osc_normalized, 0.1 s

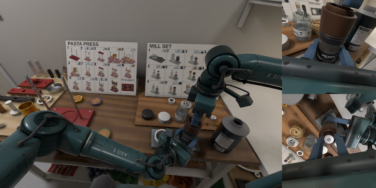R 330 -274 154, 0 0 -100, -75 66 0, 31. L 330 -275 55, 42 -89 -18, -90 -43 0, 51. Base. Camera 112 -22 493, 74 -20 -64, -26 -97 0

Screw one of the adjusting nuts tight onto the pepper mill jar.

[0.000, 0.000, 0.003, 0.002, 0.014, 0.278, 0.43, 0.000, 0.000, 0.000, 0.000, 0.000, 0.000, 0.25, 0.000, 0.000, 0.000]
